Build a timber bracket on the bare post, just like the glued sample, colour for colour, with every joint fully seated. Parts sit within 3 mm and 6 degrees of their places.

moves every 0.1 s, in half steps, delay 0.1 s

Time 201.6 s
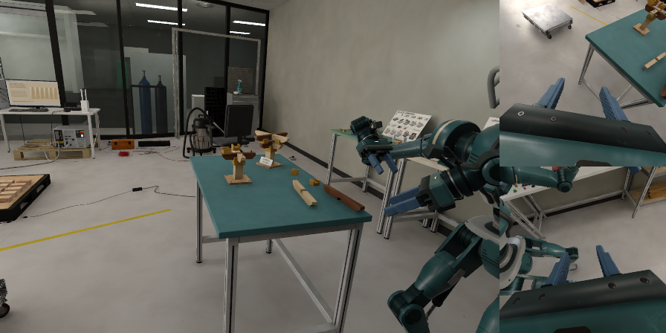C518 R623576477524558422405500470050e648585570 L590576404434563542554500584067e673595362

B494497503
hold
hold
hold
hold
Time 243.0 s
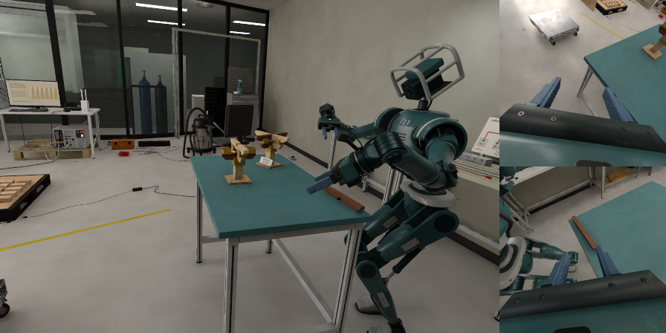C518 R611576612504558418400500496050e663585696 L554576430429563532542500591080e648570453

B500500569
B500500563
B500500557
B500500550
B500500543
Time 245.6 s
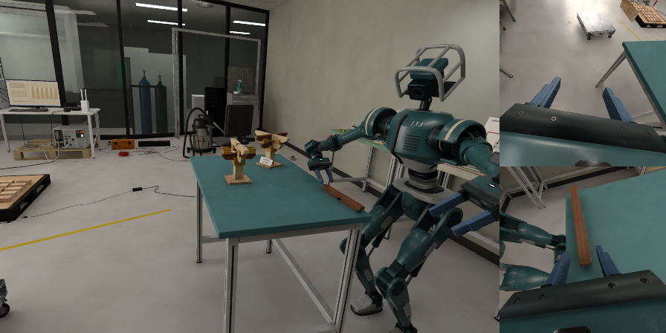C518 R604625581528563427407500464050e637596679 L611576388422563507508500600080e696570441

hold
hold
R500500500
R501500496500500500487
R508504476
R518510453
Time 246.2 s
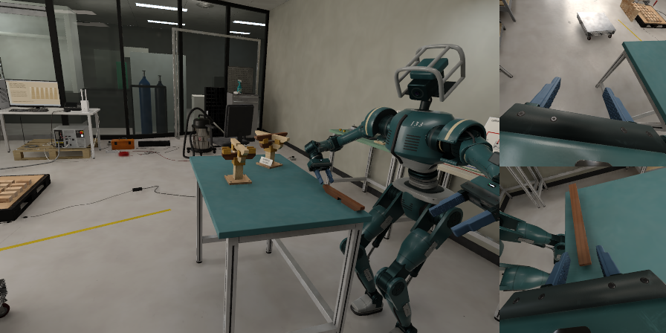C518 R605626579528563427407500465041e636597678 L611576388422563506508500600080e696570441

R526514432
R531516423
R527516430
R521514448
R514512465
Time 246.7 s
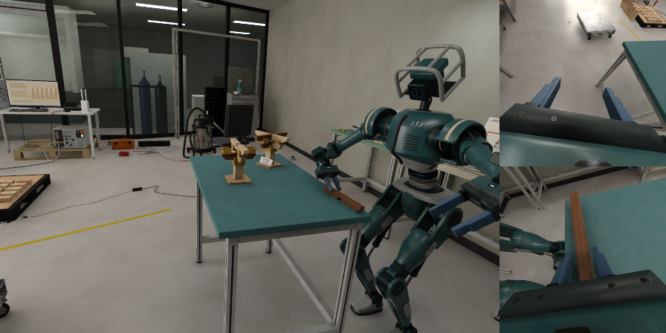C518 R611629563528563427407500464037e633605668 L611576388422563506508500600080e696570441

R511510476
R505506486
hold
hold
R500500500500500500463
hold
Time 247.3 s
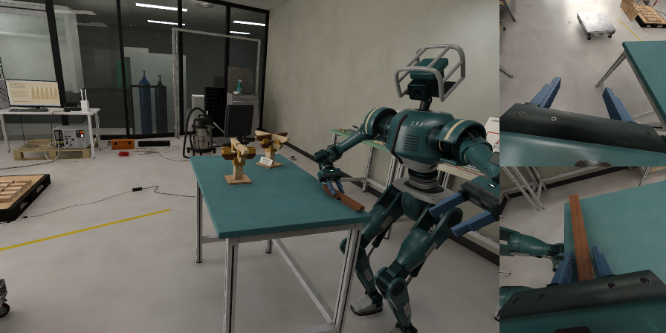C518 R613631559527563427406500465037e632607664 L611576388422563506508500600080e696570441

R500502500
hold
hold
hold
R492488517
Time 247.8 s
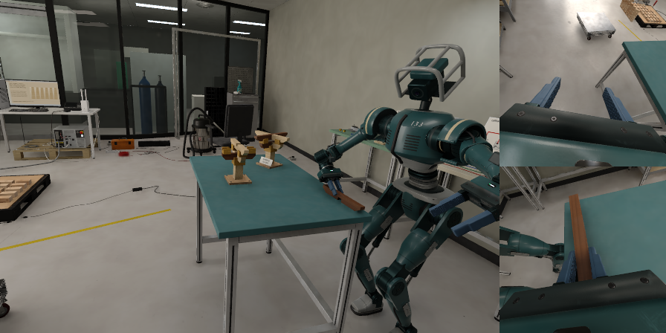C518 R613631559527563427406500465024e632608664 L611576388422563507508500600080e696570441

R483472535
R470454550500502500500
R456440555500504500500
R441432548500516500500
R432430537500530500500
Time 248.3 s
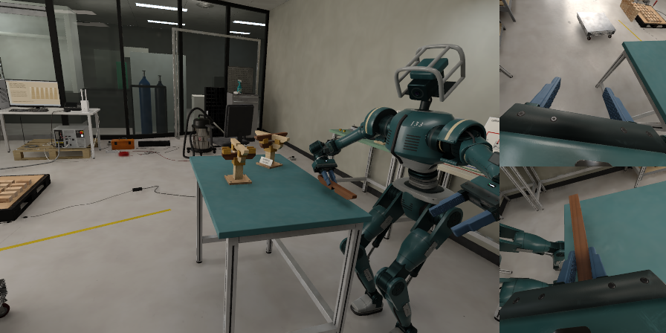C518 R603619571523563426405500470024e631599672 L611576388422563507508500600080e696570441

R427430527500538500500
R423428522500538500500
R422430521500538500500
R422430521500538500500
R422430521498538499500
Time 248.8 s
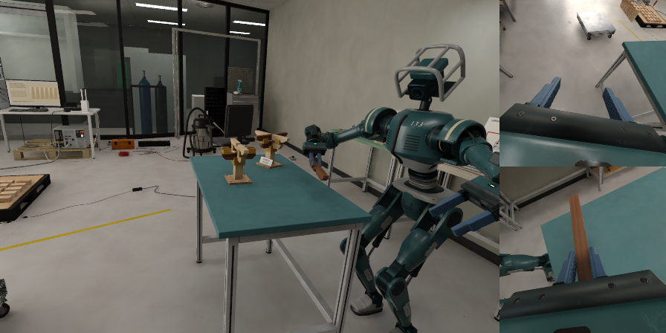C518 R583600577497564423400500504024e627590676 L611576388422563507508500600080e696570441

R420430523499538502500
R420432523499538502500
R419434524500538500500
R415442526500538500500
R410450527499538502500
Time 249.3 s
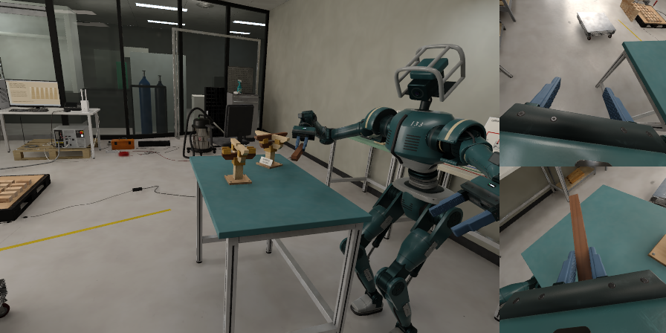C518 R561583584471563429408500538024e620583673 L611576388422563506508500600080e696570441

R406462529499538502500
R403472532499538502500
R403482532500538500500
R403490532500540500500
R404498530502540501500
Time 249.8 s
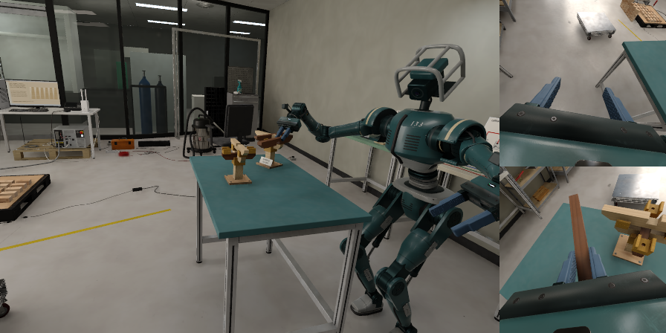C518 R536576592448563443426501568024e613580666 L611576388422563506508500600080e696570441

R406502532500538503500
R406506534500538503500
R406510534500538500500
R409512531500536500500
R416512529500534503500
